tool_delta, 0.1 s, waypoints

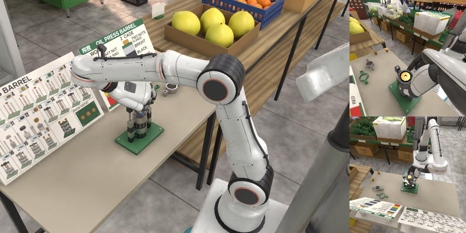R -90 760 919, 2 87 49, 100 2 -8, 32, tips 22 29 176, 22 101 178, 9 64 89, -14 61 79, -31 59 72. Base. Camera 959, 4 67 74, 100 -6 0

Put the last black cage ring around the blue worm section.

R495500509500500500484t503529493i503472493m500499500r500500500l501500500 B500500500
